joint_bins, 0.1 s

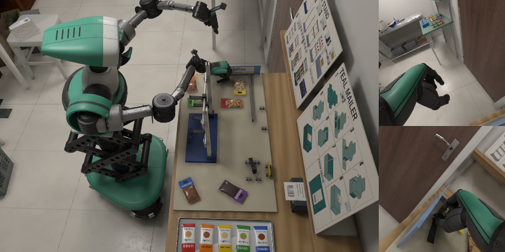R joints 95 -12 -98 64 -154 61 -96, 614 236 847, 37 10 -93, 89 24 38, 3, tips 15 33 125, 16 58 126, 6 43 72, -10 40 64, -21 39 58. L joints 112 61 -81 101 56 -115 122, 564 381 1030, 30 0 -95, 0 -100 0, 15, tips 15 -25 124, 15 -68 125, 6 -43 75, -10 -41 66, -21 -39 60. Torso joints 172. Base. Camera 574 -945 2079, -9 57 -82, 100 5 -7

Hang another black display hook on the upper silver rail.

130 129 130 129 130 129 126 0 128 129 128 128 128 128 128 128 127 128 128 127 128 129 127 128 128 128 128 128 128 128 41 128 128 128 128 128 128 128 128 128 128 128 128 128 128 128 128 128 128 128
